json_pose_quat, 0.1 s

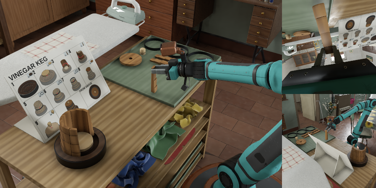R 547 -58 141, 94 20 -28, -21 98 0, 25. Camera -172 965 938, 49 -63 -60, -79 -62 0
{"arm": {"position": [0.547, -0.058, 0.141], "rotation": [0.598, -0.083, 0.795, 0.062], "gripper": 0.025}}

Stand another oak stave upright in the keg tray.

{"arm": {"position": [0.548, -0.058, 0.139], "rotation": [0.597, -0.083, 0.795, 0.062], "gripper": 0.014}}
